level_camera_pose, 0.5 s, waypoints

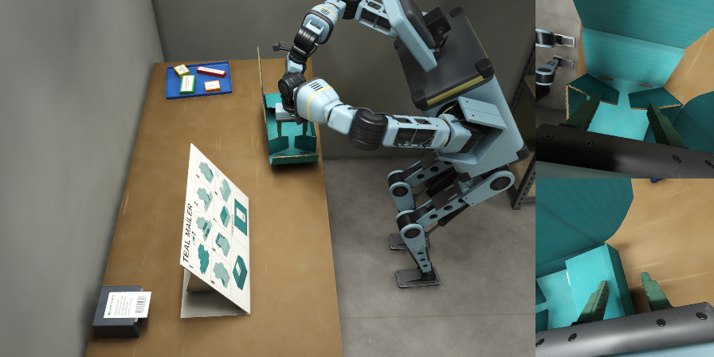R 13 1227 1599, -41 91 -10, -1 10 99, 51. L 39 1236 1346, -1 100 1, -100 -1 -3, 73. Base. Camera 1323, -3 74 68, 100 4 0
R503807650459591490499510599051 L510809586499600501400499497073 B500500500

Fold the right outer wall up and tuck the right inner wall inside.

R502809648462574444494558581043 L510813586499600501400499497073
